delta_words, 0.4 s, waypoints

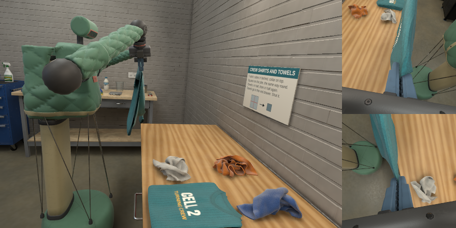R -164 45 1174, 5 93 36, 98 -10 14, 2. L -256 47 1812, 16 64 -76, -99 7 -15, 2. Base. Camera 1387, 2 24 97, 100 -7 0

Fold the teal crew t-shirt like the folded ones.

R left 19 down 47 near 4 tipleft 1 close 2 L left 19 down 47 near 3 tipaway 1 tipright 1 close 2 B500500500
